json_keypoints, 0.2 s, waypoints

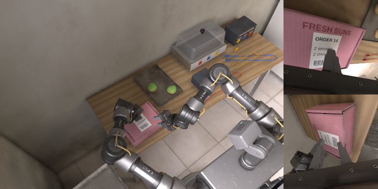R 512 104 147, 63 32 -71, -73 -8 -68, 35. L 610 163 103, -1 -41 -91, 5 -91 40, 0. Base. Camera 28 462 1362, 47 -27 -84, -56 -82 -6
{"right": {"points": [436.4, 65.9, 232.6, 531.6, 106.3, 165.9, 491.6, 102.1, 128.7]}, "left": {"points": [612.1, 211.6, 213.0, 610.9, 153.9, 107.3, 610.0, 172.1, 99.2]}, "base": [0.0, 0.0, 0.000]}

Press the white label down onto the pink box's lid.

{"right": {"points": [438.6, 25.8, 253.1, 529.5, 70.5, 182.4, 485.0, 63.4, 144.9]}, "left": {"points": [593.6, 211.5, 201.9, 592.4, 153.5, 96.4, 591.4, 171.8, 88.3]}}
